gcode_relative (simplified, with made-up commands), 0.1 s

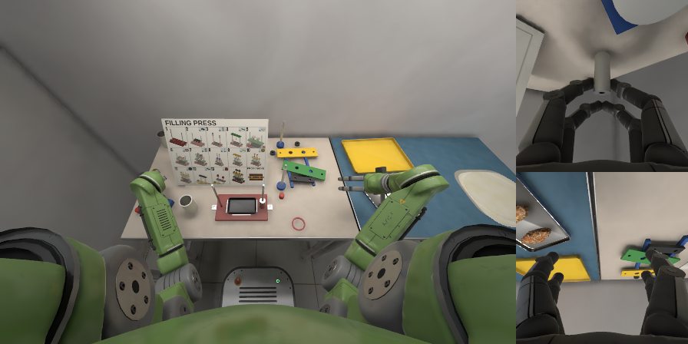R 440 -400 969, 50 0 -87, 0 100 0, 126, tips 18 -71 147, 18 72 147, -18 72 147, -18 -72 147. L 500 464 907, 52 50 -69, -68 73 1, 17, tips 18 16 147, 18 -17 146, -18 -5 143, -18 7 143. Base. Camera 103 0 1550, 56 0 -83, -1 -100 0

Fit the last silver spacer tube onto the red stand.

T1 G91 G1 X0.0 Y0.0 Z0.0 A0.0 B0.0 C0.0 S105.6
T1 M100 (thumb) 0.0 1.8 0.2
T1 M100 (index) 0.0 -2.8 0.3
T1 M100 (middle) 0.0 -2.7 0.2
T1 M100 (ring) 0.0 2.7 0.2
T2 G91 G1 X0.0 Y-10.8 Z15.2 A0.0 B0.0 C-1.4 S2.6
